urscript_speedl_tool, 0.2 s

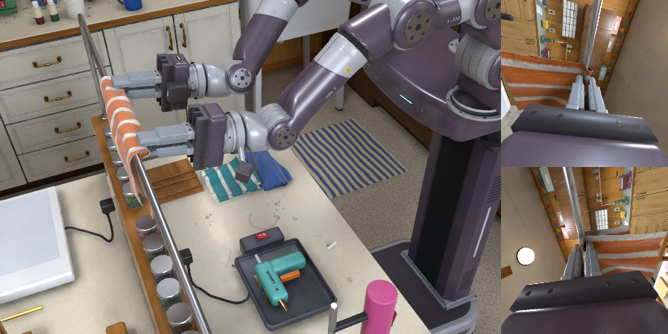R -257 513 845, -91 -17 -37, -16 98 -7, 10. L -183 511 670, -91 -17 -38, 15 -99 7, 10. Base. Camera 1780, -3 64 77, 100 4 0

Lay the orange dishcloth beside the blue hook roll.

speedl(in_tool([0.000, -0.003, -0.007, 0.00, -0.01, -0.03]), a=5) # right
rq_move(236) # right
speedl(in_tool([0.000, 0.000, -0.008, 0.00, 0.00, 0.00]), a=5) # left
rq_move(230) # left
set_base([0.000, 0.000, 0.00])
